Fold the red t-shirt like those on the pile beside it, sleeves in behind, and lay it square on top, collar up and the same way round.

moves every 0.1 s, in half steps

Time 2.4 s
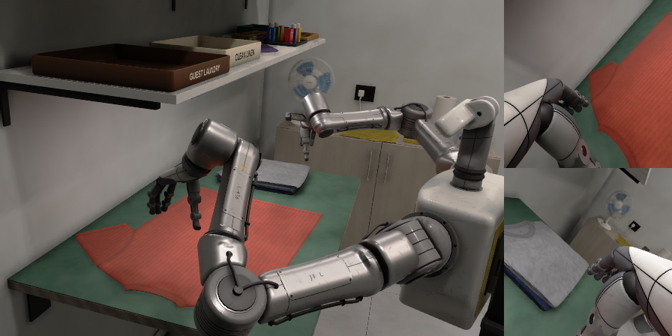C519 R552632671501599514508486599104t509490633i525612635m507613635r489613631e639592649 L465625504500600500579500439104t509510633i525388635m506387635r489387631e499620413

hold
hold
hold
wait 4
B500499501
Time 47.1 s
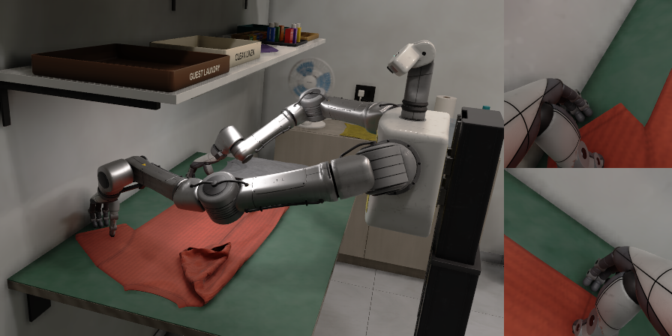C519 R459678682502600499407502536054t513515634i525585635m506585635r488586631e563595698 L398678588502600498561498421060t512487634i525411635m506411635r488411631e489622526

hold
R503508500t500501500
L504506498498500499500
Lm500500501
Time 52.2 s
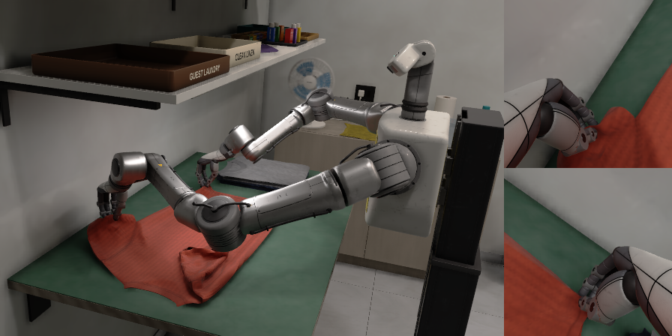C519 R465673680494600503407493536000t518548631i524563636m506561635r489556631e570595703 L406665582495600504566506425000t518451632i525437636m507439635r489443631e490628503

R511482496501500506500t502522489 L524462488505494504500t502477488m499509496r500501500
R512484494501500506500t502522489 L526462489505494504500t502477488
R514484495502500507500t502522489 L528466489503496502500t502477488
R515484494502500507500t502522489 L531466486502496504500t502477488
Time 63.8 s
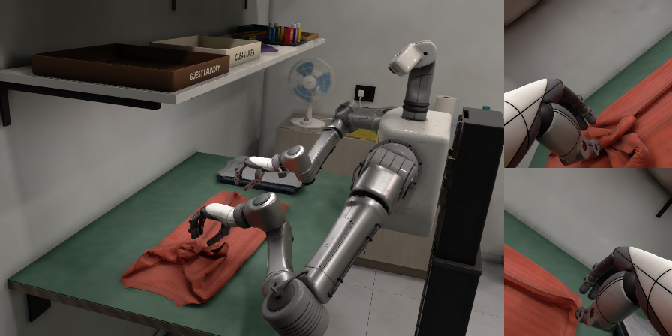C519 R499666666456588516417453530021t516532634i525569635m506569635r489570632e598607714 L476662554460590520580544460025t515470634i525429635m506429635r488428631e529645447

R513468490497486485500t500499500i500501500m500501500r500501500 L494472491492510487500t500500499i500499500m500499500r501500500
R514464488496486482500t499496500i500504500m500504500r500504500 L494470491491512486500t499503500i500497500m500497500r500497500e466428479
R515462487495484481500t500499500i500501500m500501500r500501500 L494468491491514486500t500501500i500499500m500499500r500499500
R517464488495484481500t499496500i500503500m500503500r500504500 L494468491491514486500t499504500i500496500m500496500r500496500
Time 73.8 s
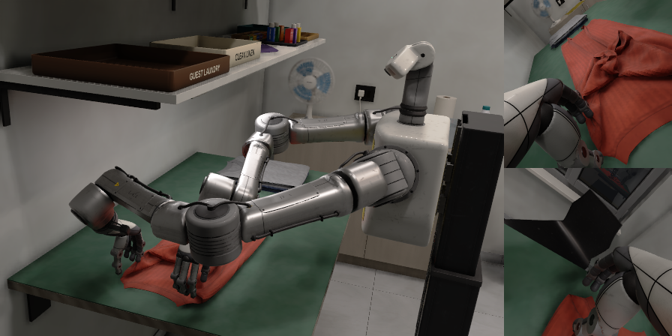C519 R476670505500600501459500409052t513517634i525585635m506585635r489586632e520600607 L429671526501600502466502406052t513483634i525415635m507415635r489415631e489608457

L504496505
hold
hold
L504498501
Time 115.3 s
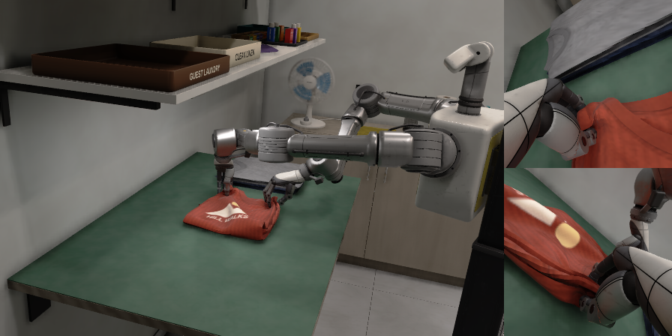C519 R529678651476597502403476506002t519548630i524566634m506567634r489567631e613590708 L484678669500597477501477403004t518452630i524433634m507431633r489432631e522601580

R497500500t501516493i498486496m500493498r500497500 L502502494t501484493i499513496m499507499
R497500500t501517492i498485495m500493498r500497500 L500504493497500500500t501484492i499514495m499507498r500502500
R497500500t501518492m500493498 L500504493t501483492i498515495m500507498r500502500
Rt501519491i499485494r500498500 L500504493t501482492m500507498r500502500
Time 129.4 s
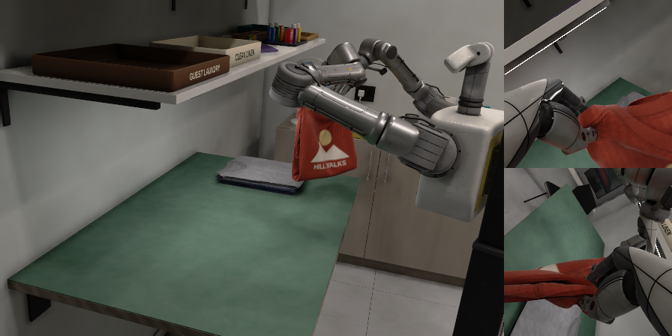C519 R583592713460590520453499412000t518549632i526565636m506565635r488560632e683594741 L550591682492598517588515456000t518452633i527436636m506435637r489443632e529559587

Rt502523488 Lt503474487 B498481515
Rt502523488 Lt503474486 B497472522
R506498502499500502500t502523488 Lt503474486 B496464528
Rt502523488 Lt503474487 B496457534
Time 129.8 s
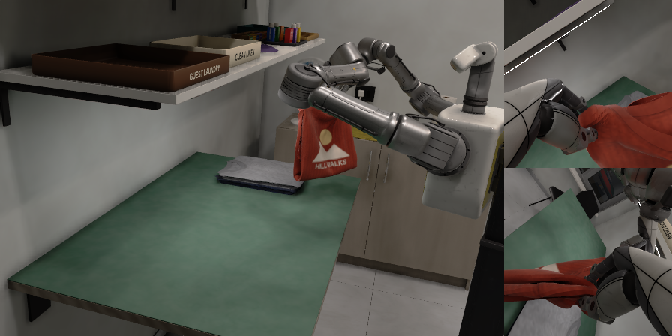C519 R583592716459589517458499409000t518549632i526565636m506565635r488560632e681594750 L552591683491598517591515461000t518452632i527436636m506435637r489443632e537559587

Rt502523488 Lt503474487 B496450540
Rt502523488 Lt503474487 B496445544
Rt502523488 Lt503474486 B496441547
Rt502523488 Lt503474486m500512494 B496437550
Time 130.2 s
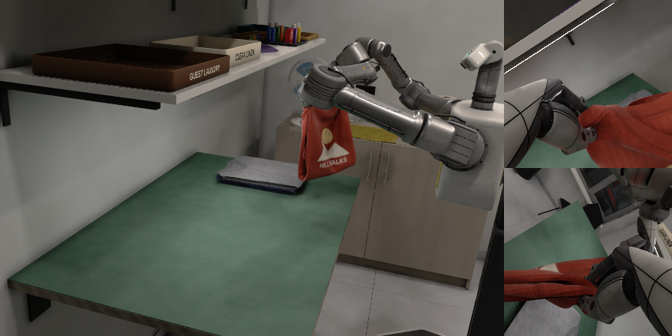C519 R582592722457589512471498404000t518549631i526565636m506565635r488560632e675594769 L555591685488598515595515474000t518452633i527436636m506435637r489443632e554559588

Rt502523488 Lt503474486 B495435552
Rt502523488 Lt503474487 B495434553
Rt502523488 Lt503474487 B495435552
Rt502523488 Lt503474487 B496436551
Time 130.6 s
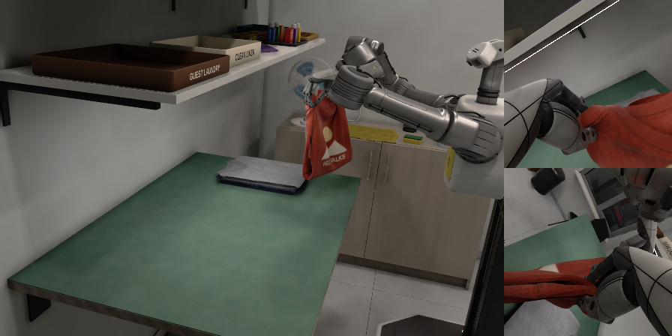C519 R580592729455589504486498401000t518549631i526565636m506565635r488560632e664594790 L560591688486598513598515489000t518452632i527436636m506436636r489443632e574559591

Rt502523488 Lt503474487 B496439548
Rt502523488 Lt503474487 B496443545
Rt502523488 Lt503474487 B496449541
Rt502523488 Lt503474487 B496455536
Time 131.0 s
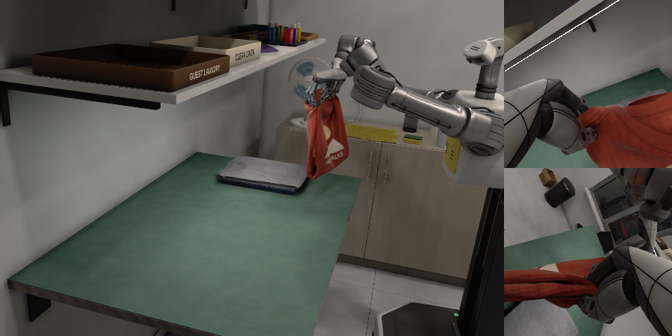C519 R577592735455589498500498400000t518549631i526565636m506565635r488560632e651594806 L562591692484598511599515503000t518452632i527436636m506436636r489443632e590559597

Rt502523488 Lt503474487 B496463530
Rt502523488 Lt503474487 B497471524
Rt502523488 Lt503474487 B498478517
Rt502523488 Lt503474487 B499487510
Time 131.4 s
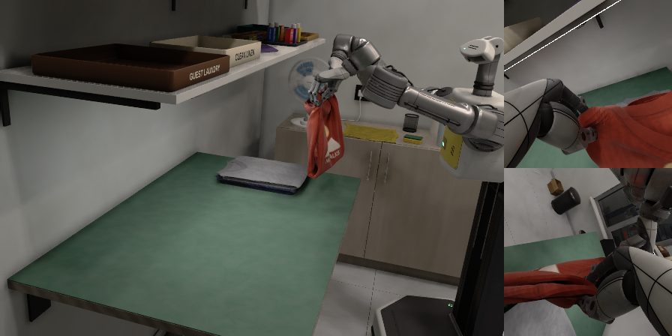C519 R575592737456589495508498400000t518549631i526565636m506565635r488560632e644594814 L564591693484598510598515511000t518452632i527436636m506436636r489443632e598559601

Rt502523489 Lt503474487
Rt502523489 Lt503474487
Rt502523488 Lt503474487
Rt502523488r500498500 Lt503474487
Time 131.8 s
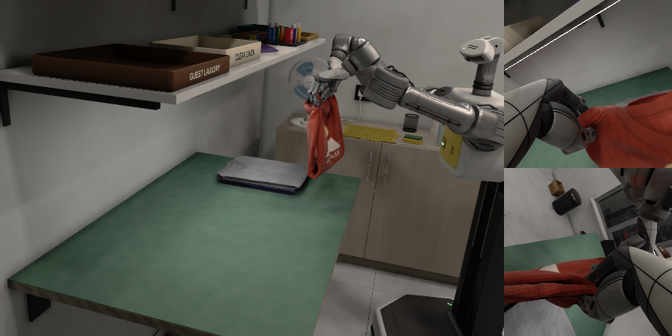C519 R575592737456589495509498400000t518549632i526565636m506565635r488560632e643594815 L564591693484598510598515511000t518452632i527436636m506436636r489443632e599559602

Rt502523488 Lt503474487
Rt502523488 Lt503474487
Rt502523488 Lt503474487
Rt502523488 Lt503474487
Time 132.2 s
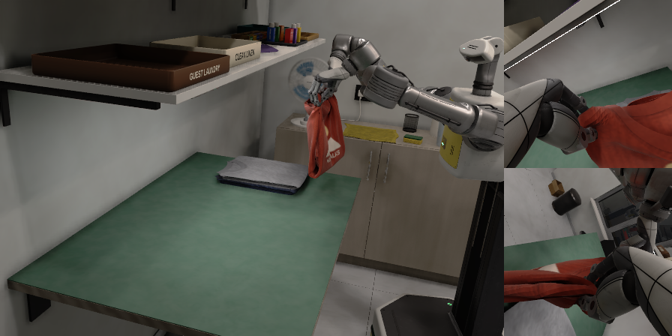C519 R575592738456589494509498400000t518549632i526565636m506565636r488560632e643594815 L564591693484598510598515511000t518452633i527436636m506436636r489443632e599559602

Rt502523488 Lt503474487
Rt502523488 Lt503474487
Rt502523488 Lt503474487
Rt502523488 Lt503474487
Rt502523488 Lt503474487
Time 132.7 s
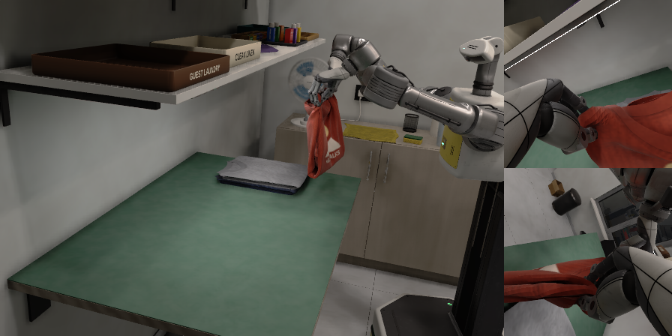C519 R575592737456589494509498400000t519549632i526565636m506565636r488560632e643594815 L564591693484598510598515511000t518452633i527436636m506436636r489443632e599559602

Rt502523488 Lt503474487
R502498497t502523488 Lt503474487
R497500498502500507500t502523488 L497502498500500503500t503474487
R490504500505498514500t502523488 L490506500502498504500t503474487
R484510501507498518500t502523488 L484510501502498504500t503474487
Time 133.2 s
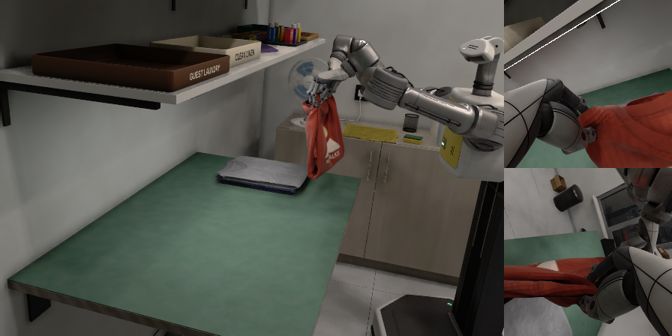C519 R574592738451587496509500400000t519549632i526565636m506565636r488560632e643595815 L562592693482598510598517512000t518452633i527436636m506436636r489443632e599560602

R482514501505500519500t502523488 L480512503502500507500t503474487
R482516501505500519500t502523488 L479516501502500507500t503474487
R482518501505500519500t502523488 L479518501502500507500t503474487
R480520503505500516500t502523488 L479520501501500508500t503474487
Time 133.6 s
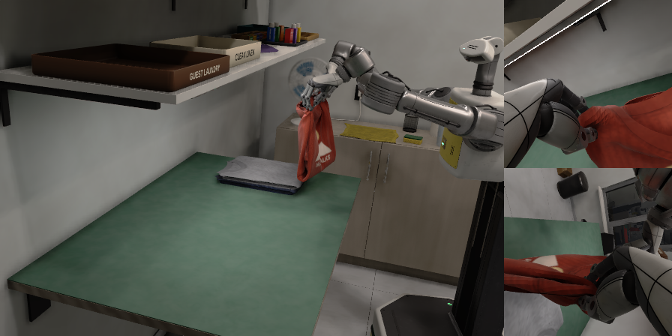C519 R568596738439579499509506401000t519549632i526565636m506565636r488560632e645599816 L557596694478597511597521512000t518452633i527436636m506436636r489443632e598564602

R479522501505500516500t502523488 L479520501503500510500t503474487
R479524501505500514500t502523488 L479522501504500508500t503474487
R482526501504500511500t502523488 L480524503502500507500t503474487
R484526501501500508500t502523488 L482526501502500507500t503474487
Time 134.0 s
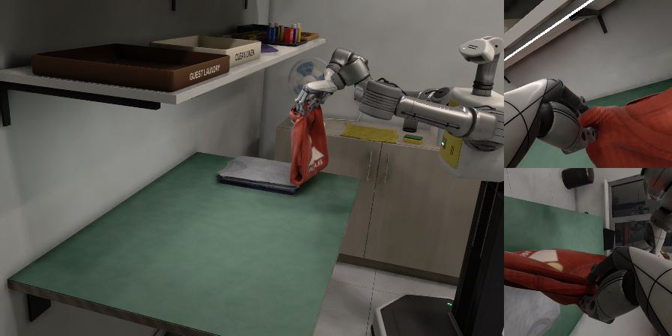C519 R562602739431572502508510401000t519549632i526565636m506565636r488560632e646604816 L551602696472595513596527512000t518452633i527436636m506436636r489443632e596569603

R486526502501500508500t502523488 L486526502502500507500t503474487
R488524503t502523488 L489526502502500507500t503474487e496518502
R489522502502500504500t502523488 L490522500502500507500t503474487r500501500
R494514498t502523488 L494512498t503474487
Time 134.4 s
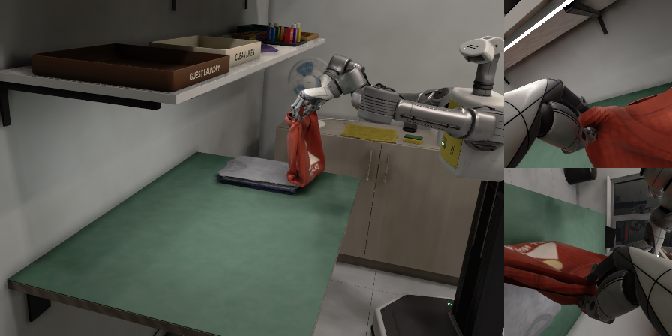C519 R559608740429570502508511401000t519549632i526565636m506565636r488560632e647609816 L548608696468594514594531512000t518452633i527436636m506436636r489444632e595573603

Rt502523488 Lt503474487
Rt502523488 Lt503474487
R504496498t502523488 Lt503474487
Rt502523488 Lt503474487
Rt502523488 Lt503474487
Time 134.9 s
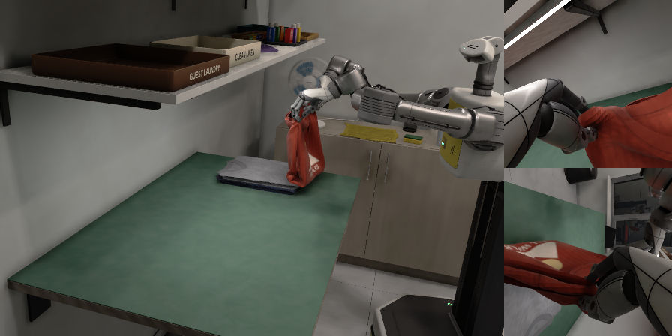C519 R559608740428570502508511401000t519549632i526565636m506565636r488560632e647609816 L548608696467593514594531513000t518452633i527436636m506436636r489444632e595573603

Rt502523488 Lt503474487
Rt502523488 L501498496t503474487
Rt502523488 Lt503474487
Rt502523488 Lt503474487
Rt502523488 Lt503474487
Rt502523488 Lt503474487
R498502499t502523488 L498502499t503474487
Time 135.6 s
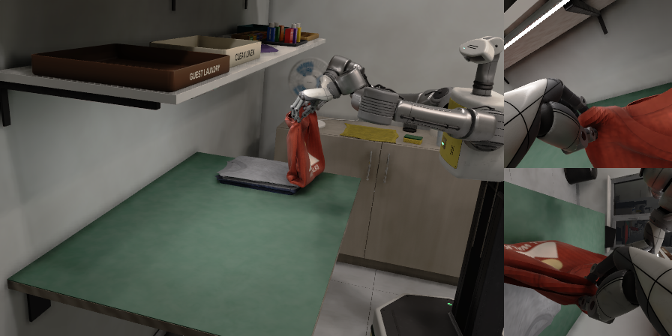C519 R559608740428570502508511401000t519549632i526565636m506565636r488560632e647609816 L548608696467593514594531513000t518452633i527436636m506436636r489444632e595573602

R492512501t502523488 L490510500500500503500t503474487
R483520502502500501500t502523488 L483520502t503474487
R476526505500500503500t502523488 L479528504500500503500t503474487
R475532506500500503500t502523488 L475532506502500504500t503474487
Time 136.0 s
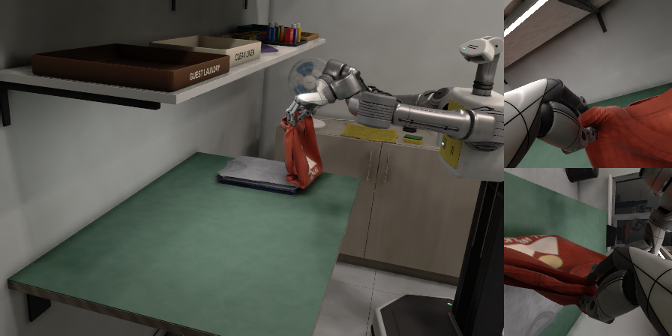C519 R554614742428569502507511401000t519549632i526565636m506565636r488560632e646612815 L543613697466593514594533513000t518452633i527436636m506436636r489444632e595577604

R474534505500500503500t502523488 L474534505501500506500t503474487
R472534504502500504500t502523488 L472534504501500506500t503474487
R471536505502500504500t502523488 L471536505504500505500t503474487e496526515
R472536507502500504500t502523488 L471536505504500505500t503474487
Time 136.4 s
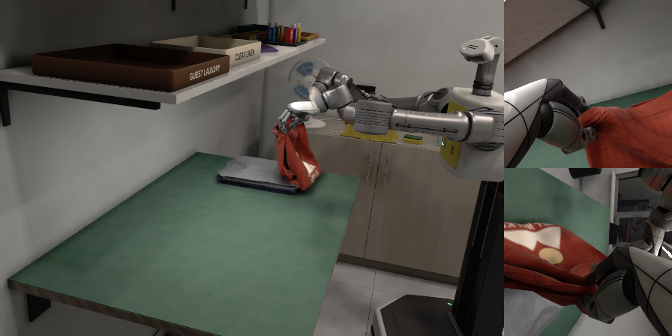C519 R547622743426567503507512401000t519549632i526565636m506565636r488560632e645616813 L536621699463591515592536513000t518452633i527436636m506436636r489444632e594583606

R472534507t502523488 L471534505501500506500t503474487
R472532507500500503500t502523488 L474534505501500506500t503474487
R474532505500500503500t502523488 L475532506504500505500t503474487
R476530505502500504500t502523488 L476530505t503474487
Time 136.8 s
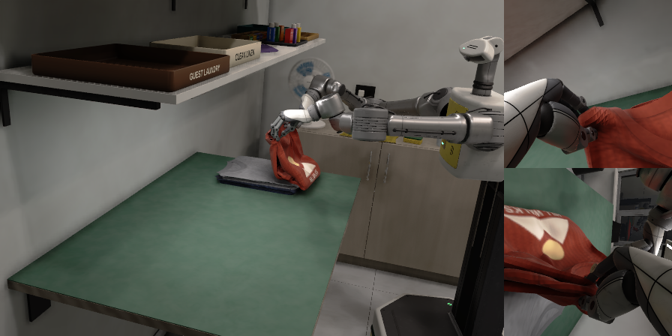C519 R541630745425566503507512401000t519549632i526565636m506565636r488560632e644621811 L529629701460590516591538513000t518452633i527436636m506436636r489444632e593589608

R479524504t502523488 L479526501502500504500t503474487
R486518502500500503500t502523488 L484518501t503474487
R496508499t502523488 L494508501t503474487
R501500498t502523488 L501500498t503474487e498498506
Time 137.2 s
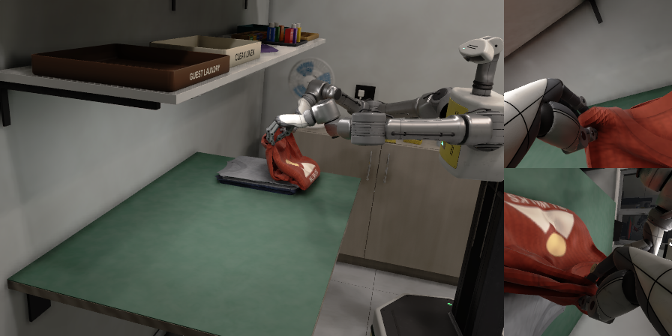C519 R538633746424565503507513401000t519549632i526565636m506565636r488560632e644623809 L526633702459590517591540513000t518452633i527436636m506436636r489444632e593592610

Rt502523488 Lt503474487
Rt502523488 Lt503474487
Rt502523488 Lt503474487
Rt502523488 Lt503474487
Rt502523488 Lt503474487 B503499500
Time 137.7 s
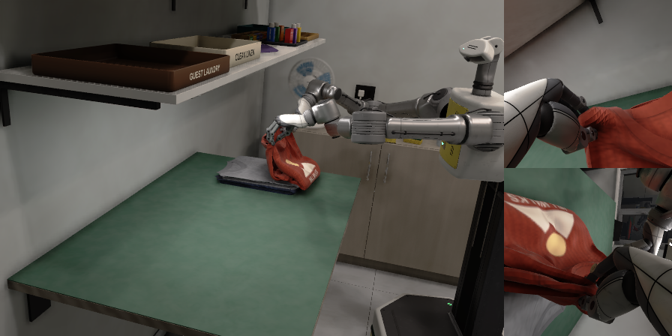C519 R538633746424565503507513401000t519549632i526565636m506565636r488560632e644623809 L526633701458589517591540514000t518451633i527436636m506436636r489444632e593592610

Rt502523488 Lt503474487 B511498500
Rt502523488 Lt503474487 B523496500
Rt502523488 Lt503474487 B533494500
Rt502523488 Lt503474487 B539493500
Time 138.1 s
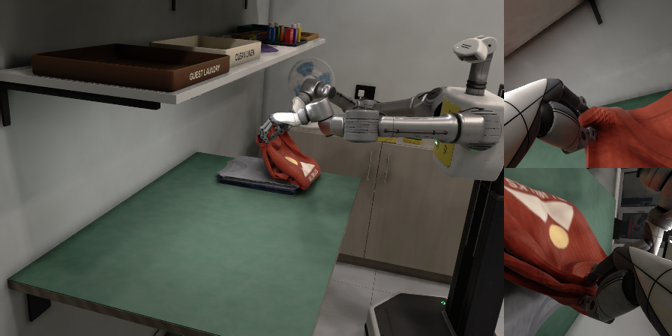C519 R529633748424565503507513401000t519549632i527565636m506565636r488560632e635623811 L518633704458589517591540514000t518452633i527436636m506436636r489444632e584592612

Rt502523488 Lt503474487 B540492501
Rt502523488 Lt503474487 B537493501
Rt502523488 Lt503474487 B530494500
Rt502523488 Lt503474487 B520496500
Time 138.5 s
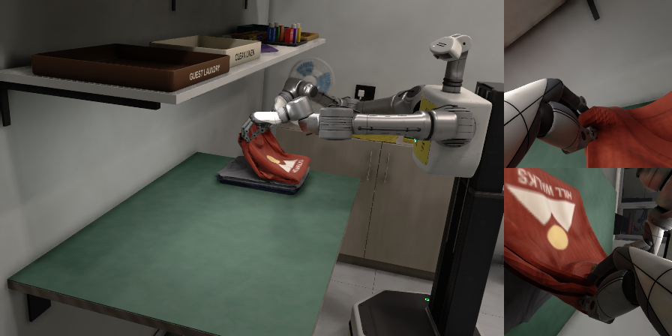C519 R514634752424565503507513401000t519549632i527565636m506565636r488560632e619623816 L502633708459590516591539514000t518452633i527436636m506436636r489444632e569591616

Rt502523488 Lt503474487
Rt502523488 Lt503474487
Rt502523488 Lt503474487
Rt502523488 Lt503474487
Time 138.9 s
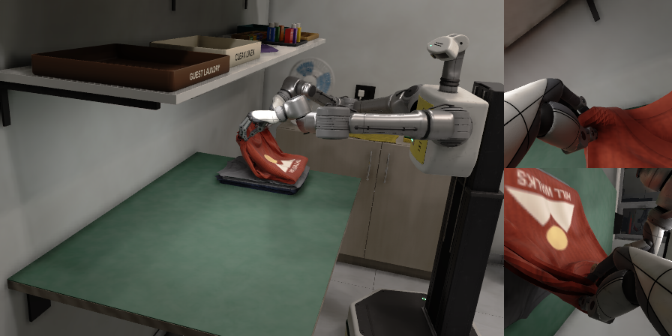C519 R512632753424565503507513401000t519549632i527565636m506565636r488560632e617623817 L501632708458589517591540514000t518452633i527436636m506436636r489444632e567591616

Rt502523488 Lt503474487
Rt502523488 Lt503474487
Rt502523488 Lt503474487
Rt502523488 Lt503474487
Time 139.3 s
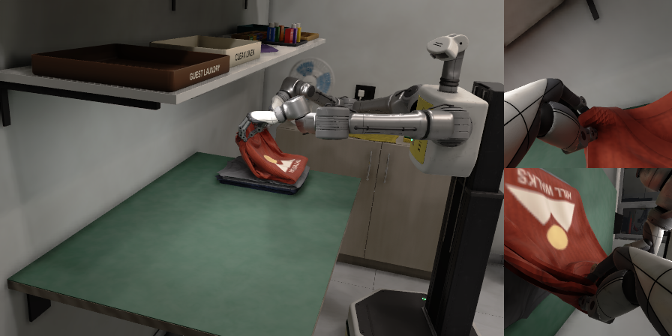C519 R511633753424565503507513401000t519549632i527565636m506565636r488560632e617623816 L500633708459590516591540514000t518452633i527436636m506436636r489444632e567592617

Rt502523488 Lt503474487
Rt502523488 Lt503474487
Rt502523488 Lt503474487
Rt502523488 Lt503474487
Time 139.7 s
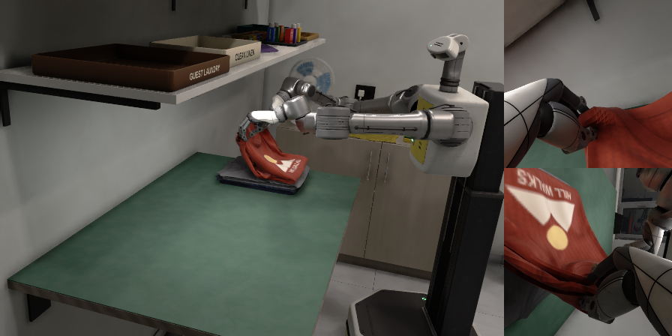C519 R511633753424565503507513401000t519549632i527565636m506565636r488560632e617623816 L500633708458589516591540514000t518452633i527436636m506436636r489444632e567592617

Rt502523488 Lt503474487
Rt502523488 Lt503474487
Rt502523488 Lt503474487
R498506499500500497500t502523488 L498506499500500497500t503474487
R493516500499500492500t502523488 L494516501499500494500t503474487
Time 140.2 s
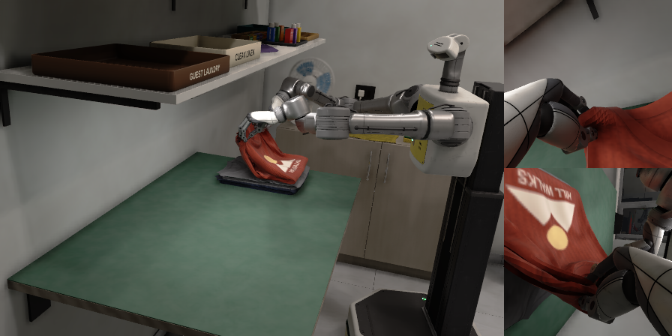C519 R511635753425566503507512401000t519549632i527565636m506565636r488560632e617623816 L499634708460590516591538514000t518452633i527436636m506436636r489444632e567592617

R489522502498500489500t502523488 L490524503499500492500t503474487
R489524502497500488500t502523488 L489526504497500490500t503474487
R489526502495500486500t502523488 L489528504496500489500t503474487
R488528503495500486500t502523488 L488530503497500488500t503474487
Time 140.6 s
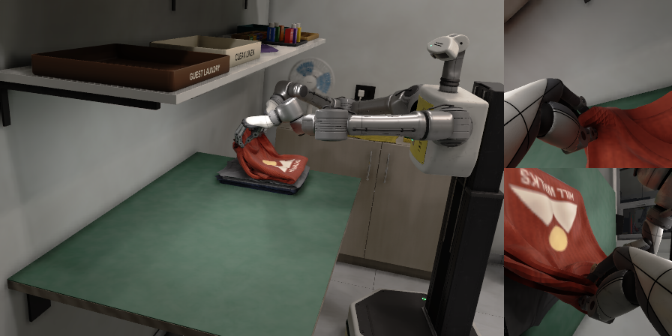C519 R508641754432573501509509401000t519549632i527565636m506565636r488560632e614623814 L497641710467593514594531513000t518452633i527436636m506436636r489444632e566594620

R488530503497500485500t502523488 L489532502497500488500t503474487e500508520
R488532503497500485500t502523488 L489534502497500488500t503474487e499508524
R488534503496500482500t502523488 L486534502497500488500t503474487e499512527
R488532503496502482500t502523488 L485534503497500488500t503474487e501514528
